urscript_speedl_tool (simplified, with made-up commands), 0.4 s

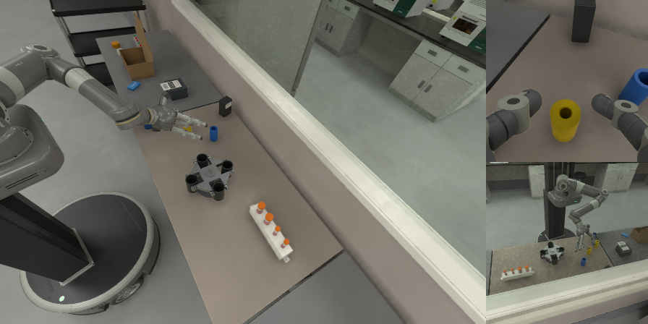R -190 683 751, 53 54 65, 78 0 -63, 52, tips 0 -38 176, 30 123 159, 0 36 178, -30 125 157. Camera 788, 9 79 60, 99 -11 0

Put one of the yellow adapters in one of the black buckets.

speedl(in_tool([-0.054, 0.001, 0.037, 0.00, 0.00, 0.00]), a=5)
rq_move(181)
set_thumb([0.000, 0.011, 0.000])
set_index([0.000, 0.000, 0.000])
set_middle([0.000, -0.014, 0.000])
set_ring([0.000, -0.003, 0.001])
